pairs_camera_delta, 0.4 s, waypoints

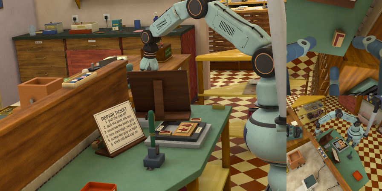R 22 -47 2153, -6 93 36, -85 -23 46, 65, tips 0 -41 146, 35 20 146, -35 20 146. Base. Camera 650, -8 -96 -26

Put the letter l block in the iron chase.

position x=-14 y=+52 z=+49 rotation rx=-4.7 ry=-11.2 rz=-9.6 grip=+1 thumb thumb_x=+0 thumb_y=+0 thumb_z=+0 index index_x=+0 index_y=+0 index_z=+0 middle middle_x=+0 middle_y=+0 middle_z=+0 | base forward=+0 left=-1 turn_left=+0.0
